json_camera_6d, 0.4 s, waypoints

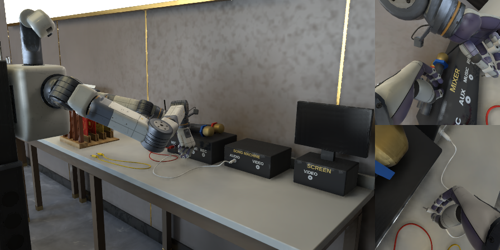R -22 135 1549, -33 77 55, 62 61 -49, 5, tips 15 35 124, 24 55 125, 6 55 124, -10 43 56, -22 42 51. L -16 29 1643, 52 74 43, -85 42 31, 11, tips 14 -34 124, 24 -60 126, 6 -60 125, -10 -40 66, -22 -39 60. Base. Camera 1326, 0 -97 -22
{"right": {"position": [-0.022, 0.135, 1.549], "rotation": [0.710, -0.184, 0.680, 0.624, 0.611, -0.487], "gripper": 0.005, "thumb": [0.015, 0.035, 0.124], "index": [0.024, 0.055, 0.125], "middle": [0.006, 0.055, 0.124], "ring": [-0.010, 0.043, 0.056], "little": [-0.022, 0.042, 0.051]}, "left": {"position": [-0.016, 0.029, 1.643], "rotation": [-0.046, 0.525, -0.850, -0.854, 0.421, 0.306], "gripper": 0.011, "thumb": [0.014, -0.034, 0.124], "index": [0.024, -0.060, 0.126], "middle": [0.006, -0.060, 0.125], "ring": [-0.010, -0.040, 0.066], "little": [-0.022, -0.039, 0.060]}, "base": [0.000, 0.000, 0.000]}

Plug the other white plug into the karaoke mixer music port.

{"right": {"position": [-0.002, 0.135, 1.567], "rotation": [0.759, -0.156, 0.632, 0.569, 0.630, -0.528], "gripper": 0.000, "thumb": [0.017, 0.050, 0.119], "index": [0.022, 0.047, 0.122], "middle": [0.006, 0.048, 0.121], "ring": [-0.010, 0.043, 0.056], "little": [-0.021, 0.041, 0.051]}, "left": {"position": [-0.016, 0.039, 1.646], "rotation": [-0.046, 0.524, -0.850, -0.855, 0.419, 0.305], "gripper": 0.012, "thumb": [0.016, -0.032, 0.125], "index": [0.024, -0.060, 0.125], "middle": [0.007, -0.061, 0.125], "ring": [-0.010, -0.040, 0.066], "little": [-0.021, -0.039, 0.060]}, "base": [0.000, 0.000, 0.000]}
